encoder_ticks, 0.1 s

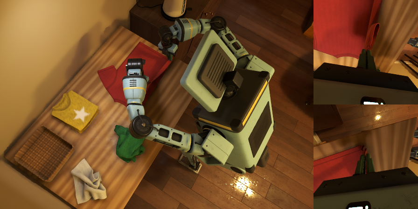R joints 129 30 -92 82 -72 101 -38, 534 -167 55, -31 -1 -95, -95 -3 31, 5. L joints 138 27 -93 82 110 -101 -32, 548 142 125, -20 0 -98, -98 -3 20, 3. Torso joints 276. Base. Camera 233 669 1412, 13 -36 -92, -82 -56 10
3516,2385,997,2985,1224,3203,1619,5,3620,2352,989,2976,3305,901,1684,3,276,0,0,2048

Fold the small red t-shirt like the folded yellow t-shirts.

3507,2348,993,2902,1241,3238,1579,6,3594,2300,983,2841,3291,878,1603,6,276,0,0,2048
